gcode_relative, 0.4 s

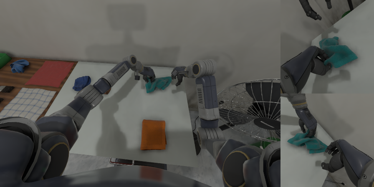R 541 -178 927, -1 0 -100, 97 26 0, 40, tips 15 19 124, 21 74 125, 4 75 125, -13 75 122, -27 77 109. L 613 -14 823, 7 -5 -100, -24 97 -7, 8, tips 16 -41 121, 21 -64 125, 4 -63 125, -13 -59 122, -28 -61 109. Base. Head 5 57. Camera 102 5 1432, 54 5 -84, 9 -100 0

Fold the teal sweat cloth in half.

T2 G91 G1 X-1.7 Y4.3 Z-0.5 A1.0 B0.3 C0.0 S0.0
T2 M100 (thumb) -0.1 -1.9 -0.9
T2 M100 (index) 0.4 1.9 -0.2
T2 M100 (middle) -0.3 2.5 -0.5
T2 M100 (ring) 0.0 1.2 0.0
T2 M100 (little) -0.1 1.0 0.0
